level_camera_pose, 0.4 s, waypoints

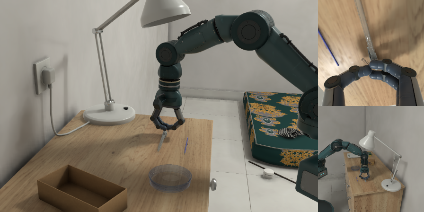R 32 432 1000, -2 100 -1, -93 -1 37, 0, tips 0 -6 107, 10 5 109, -10 3 108. Camera 450, 1 34 94, 100 -2 0
R508608500498600499407499537000t500500500i500500500m500500500

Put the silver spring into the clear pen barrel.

R508609512499600501436499577000t500502499i500498498
